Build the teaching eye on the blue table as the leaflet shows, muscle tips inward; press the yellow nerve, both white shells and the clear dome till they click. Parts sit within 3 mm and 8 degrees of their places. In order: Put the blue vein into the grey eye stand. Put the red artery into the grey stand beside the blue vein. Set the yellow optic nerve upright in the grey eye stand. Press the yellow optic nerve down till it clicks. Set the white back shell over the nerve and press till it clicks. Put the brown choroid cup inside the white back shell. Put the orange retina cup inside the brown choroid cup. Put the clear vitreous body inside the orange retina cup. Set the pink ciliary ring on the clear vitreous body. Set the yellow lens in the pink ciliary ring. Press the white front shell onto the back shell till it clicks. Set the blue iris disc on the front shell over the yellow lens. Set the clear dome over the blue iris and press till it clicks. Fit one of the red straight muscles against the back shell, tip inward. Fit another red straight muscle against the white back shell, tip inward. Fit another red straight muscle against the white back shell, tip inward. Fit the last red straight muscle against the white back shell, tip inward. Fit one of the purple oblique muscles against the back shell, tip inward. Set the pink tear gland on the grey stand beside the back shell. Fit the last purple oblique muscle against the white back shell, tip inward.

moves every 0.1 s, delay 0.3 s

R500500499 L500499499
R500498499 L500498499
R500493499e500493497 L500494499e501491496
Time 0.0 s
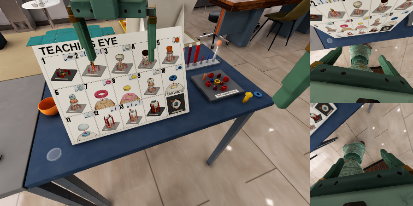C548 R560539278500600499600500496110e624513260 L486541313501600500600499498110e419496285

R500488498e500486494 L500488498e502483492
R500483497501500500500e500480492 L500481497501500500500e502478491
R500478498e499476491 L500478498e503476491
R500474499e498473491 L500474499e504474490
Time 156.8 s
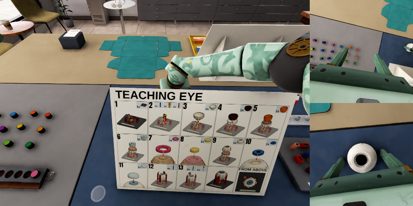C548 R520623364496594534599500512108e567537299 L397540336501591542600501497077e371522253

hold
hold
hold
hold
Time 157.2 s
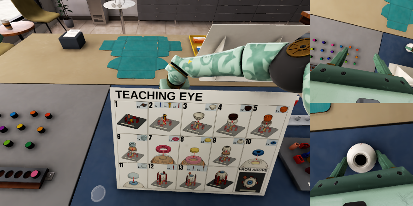C548 R520623364496594534599500512082e567537299 L397540336501591542600501497077e371522253

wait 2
R500494499
R500486499
R500475499
R500465499
R500457499
R501452499
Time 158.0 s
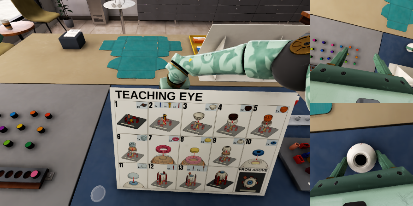C548 R520620364496594534599500512082e567535299 L397540336501591542600501497077e371522253

R500450499
R500449499
R500451499
R500454499
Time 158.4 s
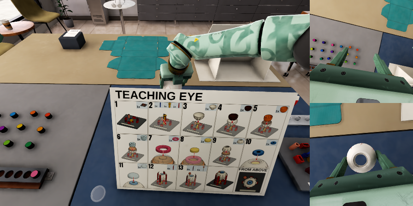C548 R520603364496594534599500512082e570524298 L397540336501591542600501497077e371522253

R500461499
R500471500
R500482500
R500492500
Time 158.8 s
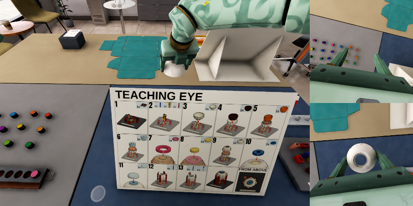C548 R520582364496594534599500512082e571513294 L397540336501591542600501497077e371522253

R500498499500501500500
hold
hold
B500498500
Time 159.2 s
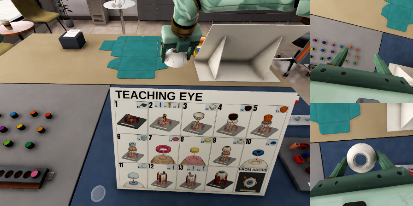C548 R520574364496594534599500512082e570509293 L397540336501591542600501497077e371522253

B499494500
B498488500
B496481500
B495474500
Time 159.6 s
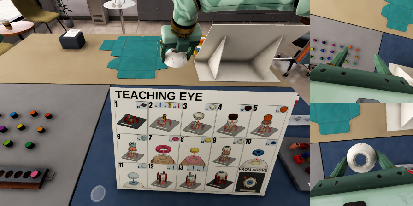C548 R520574364496594534599500511082e571509293 L397540336501591542600500497077e371522253

B494468500
B493463500
R501499500 B492457500
B491452499
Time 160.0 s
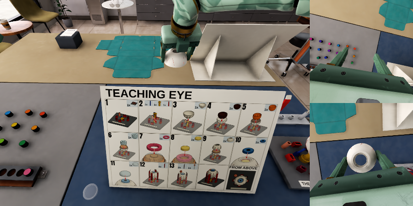C548 R520574364496594534599500511082e571509293 L397540336501591542600500497077e371522253

B491447499
B490444500
B489441500
B488438500
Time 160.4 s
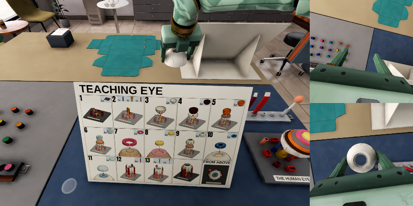C548 R520574364496594534599500511082e571509293 L397540336501591542600500497077e371522253

B488435500
B488434500
B488434499
B488434499
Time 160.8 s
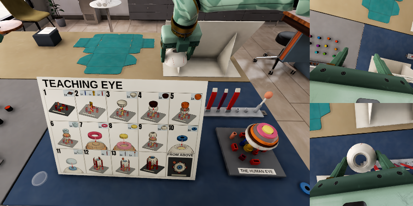C548 R520574364496594534599500511082e571509293 L397540336501591542600500497077e371522253

B488434500
B488435500
B489438499
B489441499
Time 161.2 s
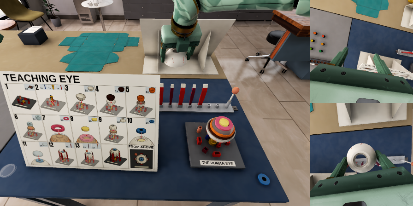C548 R520574364496594534599500511082e570509293 L397540336501591542600501497077e371522253

B490444500
B491447500
B491452500
B492456500
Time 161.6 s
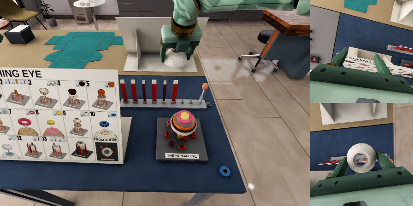C548 R520574364496594534599500511082e570509293 L397540336501591542600501497077e370522253

B493462500
B494468500
B495475500
B497481500
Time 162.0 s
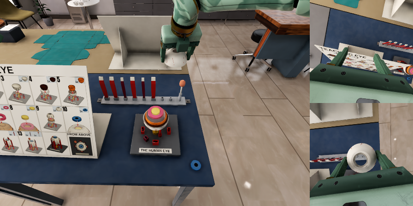C548 R520574364496594534599500511082e570509293 L397540336500591542600501497077e370522253

B498487500
B499493500
hold
hold
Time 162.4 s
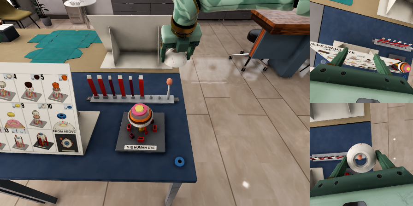C548 R520574364496594534599500511082e570509293 L397540336500591543600501497077e370522253

hold
hold
R493497489
R483495477500499500500
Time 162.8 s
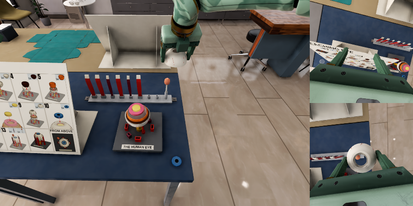C548 R520574364496594534599500511082e570509293 L397540336501591542600501497077e371522253

R474498466500498500500
R469503459500497500500
R466508456500497500500
R465509456500496500500
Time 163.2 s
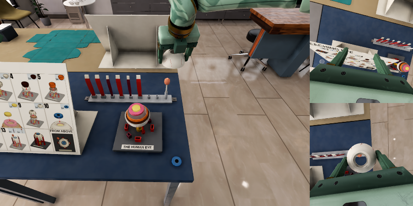C548 R517573360496594534599500512082e570507292 L397540336501591542600501497077e370522253

R465511456499496501500
R467511457499496501500
R468513458500497500500
R471514462500498500500
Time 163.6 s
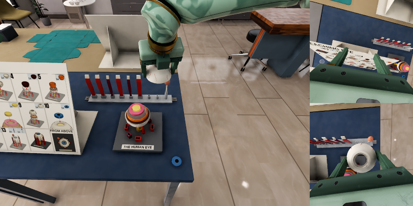C548 R503576342495594534599499516082e566502290 L397540336501591542600501497077e371522253

R480514473
R490513486
R496510494500499500500
R498505497
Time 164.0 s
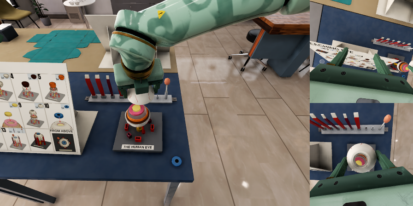C548 R488582323493594534598500521082e556501289 L397540336501591542600501497077e371522253

hold
R500500499
hold
hold
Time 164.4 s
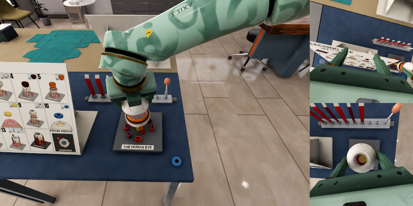C548 R486586320493594534598500521082e554503290 L397540336501591542600501497077e371522253

hold
R501500499
R501502499
R502504498
R502505497
R502505497
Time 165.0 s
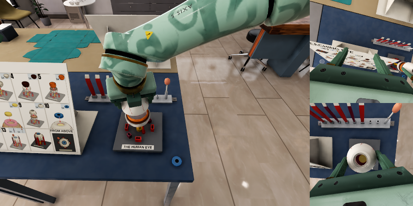C548 R486586320493594534598500521082e554503290 L397540336501591542600501497077e371522253

R501505498
R501505498
R501505498
R502505498
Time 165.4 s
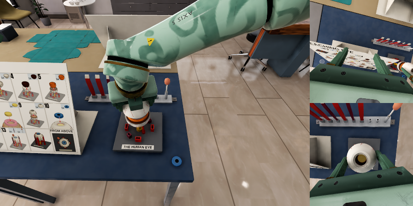C548 R487588319493594534598500521082e555504290 L397540336501591542600501497077e371522253

R501505499
R500505499
R500505500
R501504500
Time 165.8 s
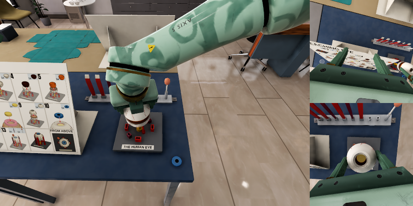C548 R488591319493594534598500521082e554505291 L397540336501591542600501497077e371522253

R501503500
R499502499
hold
R499500498
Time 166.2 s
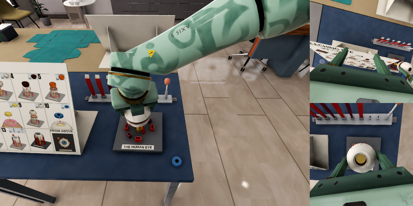C548 R488593319493594534598500521082e554506291 L397540336501591542600501497077e371522253

R501500498
R502500499
R502500500
R501500501
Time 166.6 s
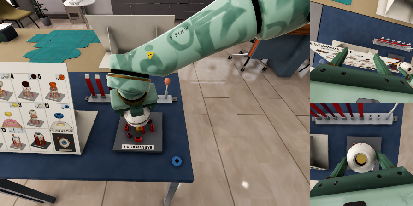C548 R487594318493594534598500521082e554506291 L397540336501591542600501497077e371522253

R500500501
R498500500
hold
R500500498
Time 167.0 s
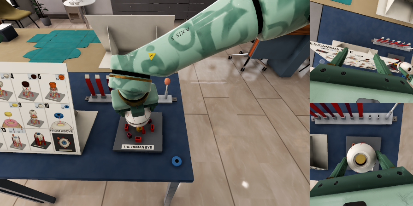C548 R488594319493594534598500521082e554506292 L397540336501591542600501497077e371522253

R501500498
R502500499
R502500500
R501501501
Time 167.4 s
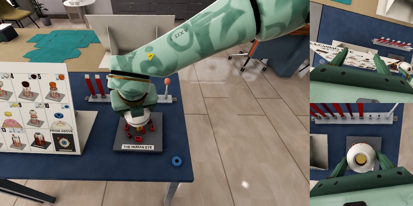C548 R487594318493594534598500521082e554507292 L397540336501591542600501497077e371522253

R499501501
R498500500
hold
R500500498
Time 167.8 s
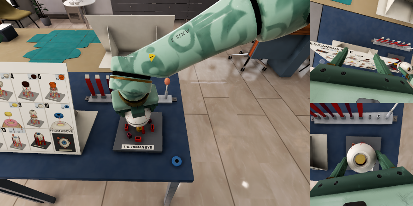C548 R488595319493594533598500521082e554507292 L397540336501591542600501497077e371522253

R500501498
R501501499
hold
R501501500
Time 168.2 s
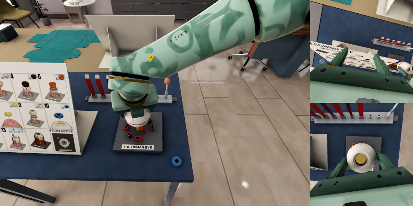C548 R487595318493594534598500521082e554507292 L397540336501591542600501497077e371522253

R500501500
R500502500
R500502499
R500503499
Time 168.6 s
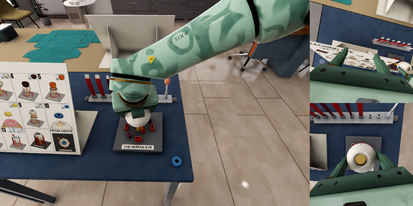C548 R488595319493594534598500521082e554507292 L397540336501591542600501497077e371522253

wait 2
R500504500
R500507500
R500509500
R500511499
R501513499
R500513500
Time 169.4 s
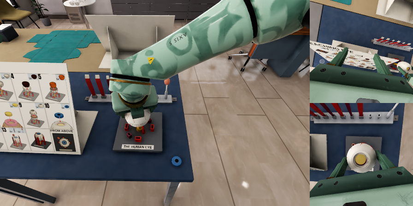C548 R487596319493594534598500521082e553508292 L397540336501590543600501497077e370522253

R500514500
R500515500
R500516500
R501517499
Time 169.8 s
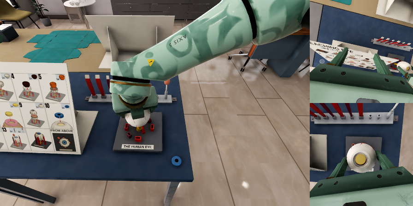C548 R487596319493593535598500521082e553508293 L397540336501590543600501497077e370522254

R501518499
R500519500
R500520499
R500520499
R500521499
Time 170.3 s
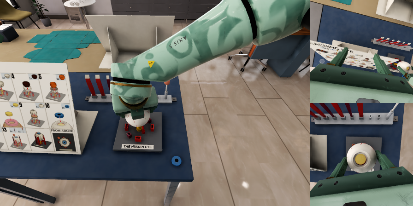C548 R487596319493593536598500521083e553508293 L397540336501590543600501497077e370522254

R499501502500500500500
hold
R499501502 L500500501
hold
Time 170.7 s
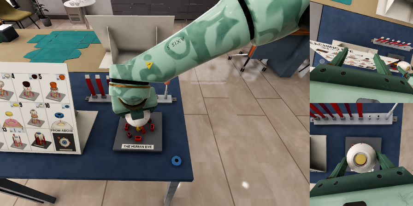C548 R487596320494593537598498520082e552508293 L397540336501590543600501497077e370522254

hold
hold
hold
R500500501
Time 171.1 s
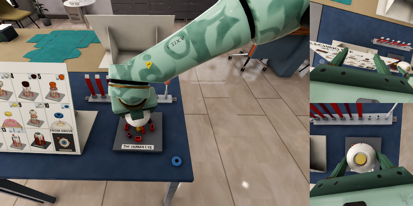C548 R487596319494593537598498520082e552507292 L397540336501590543600501497077e370522253

hold
hold
R499500501500500500511 L500500500500500500475
hold
hold
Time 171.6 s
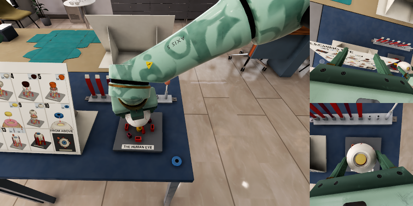C548 R488596319494593537598498520082e552507292 L397540336501591543600501497077e371522253

hold
R501494499 L507500497
R501485500 L519503493
R503475499 L532507488499502500500
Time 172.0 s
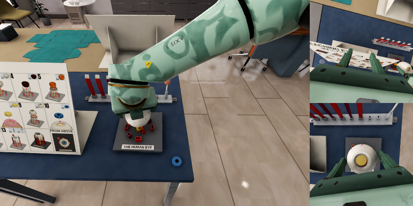C548 R487596319494593537598498520093e552507292 L397540336501591543600501497052e371522253

R507467499500500501500 L543512484498504500500
R518468498499502501500 L549517483496505500500
R536476497497505501500 L550520482496505500500
R548484496496508500500 L551521482495506500500
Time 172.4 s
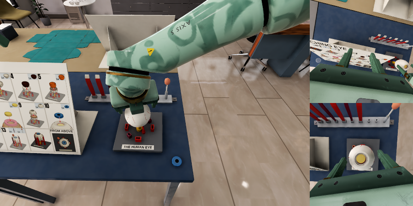C548 R488589319494593537598498520093e554504290 L407542333501591542600501496052e371522253

R553488496495510500500 L550521482495507500500
R553489495494512500500 L549521482495508500500
R554490495494514500500 L549522481494509500500e516488521
R554491495493515500500 L549522481494509501500e521487525
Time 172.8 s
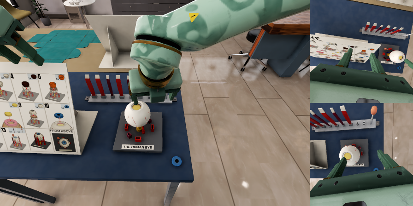C548 R504579318496594534599500512093e568497286 L428551325503593536599501488052e373520258

R554491495493515500500 L549522481494509501500
R554492494492516500500 L549524482494509501500
R554492494492516501500 L548524483494509501500
R554492494493516501500 L548524482494509501500
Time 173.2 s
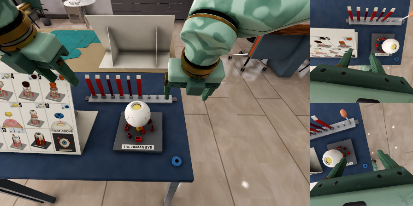C548 R526575316501597525600501492093e587494280 L449561317506596528597502475052e380515267

R554493494493516501500e538513479 L548524482494509501500
R553494494493516502500e540521479 L547524482494509502500
R553495495493515502500e538523478 L546525483494509502500
R553496495494514502500e534524477 L546526483495509502500
